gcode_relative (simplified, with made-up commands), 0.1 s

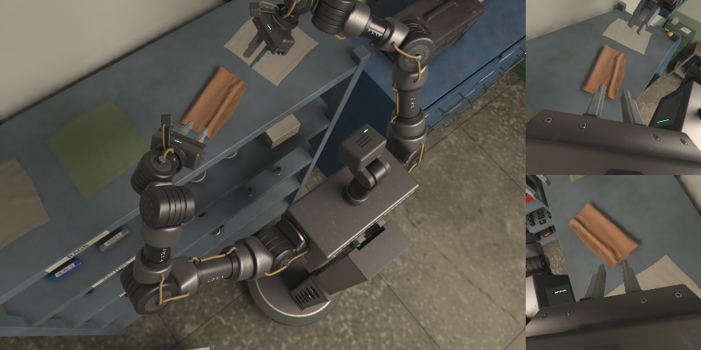R 471 51 96, 10 56 -82, 98 -18 0, 28. L 384 282 96, 41 -72 -56, -87 -50 0, 28. Camera -33 485 1009, 24 -27 -93, -61 -79 7

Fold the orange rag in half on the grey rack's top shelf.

T1 G91 G1 X-2.0 Y-1.1 Z0.1
T2 G91 G1 X-0.8 Y-0.2 Z0.0
